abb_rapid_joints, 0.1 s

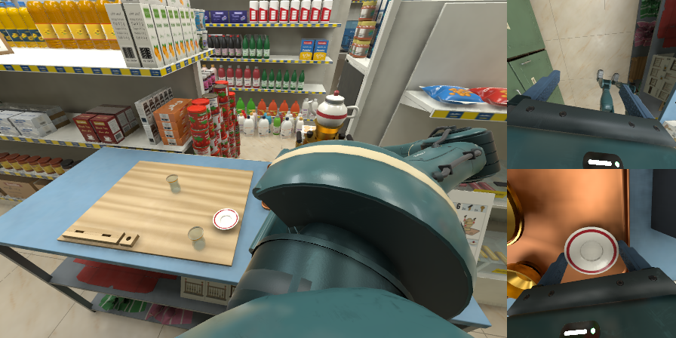R joints 93 126 -132 62 -71 54 2, -55 -730 827, 0 -1 -100, -95 -31 0, 91. L joints -35 125 35 95 118 -83 24, 452 369 1133, 0 0 -100, 0 -100 0, 110. Torso joints 449. Base. Head -63 38. Camera 69 -77 1389, 36 -70 -62, -89 -46 0
T_ROB_R: MoveAbsJ [92.8,126.5,-131.8,61.7,-70.6,54.5,1.6], vmax, fine, tool0;
T_ROB_R: g_MoveTo 90.9;
T_ROB_L: MoveAbsJ [-35.0,125.5,35.1,95.0,118.0,-82.8,24.0], vmax, fine, tool0;
T_ROB_L: g_MoveTo 110.0;
Set_torso [448.8];
Set_base [0.0,0.0,0.0];
Set_head [-62.9,38.0];

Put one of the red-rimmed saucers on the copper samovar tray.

T_ROB_R: MoveAbsJ [93.3,126.5,-131.8,61.2,-70.2,54.9,1.0], vmax, fine, tool0;
T_ROB_R: g_MoveTo 100.9;
Set_base [-0.1,0.0,0.0];
Set_head [-62.8,38.0];
